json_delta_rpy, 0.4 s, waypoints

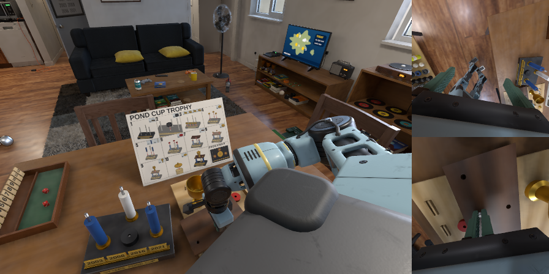R 339 -344 791, -3 -7 -100, 94 -35 0, 7. L 297 261 1200, 0 1 -100, 64 -77 -1, 110. Base. Head -46 37. Camera 122 -62 1416, 56 -57 -60, -72 -70 0

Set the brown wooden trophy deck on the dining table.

{"right": {"position": {"x": -8.4, "y": 8.4, "z": 30.9}, "rotation": {"roll": 0.1, "pitch": 0.1, "yaw": 0.0}, "grip": 0.00}, "left": {"position": {"x": 0.1, "y": -0.1, "z": 0.2}}, "base": {"forward": -0.1, "left": -0.1, "turn_left": 0.0}}
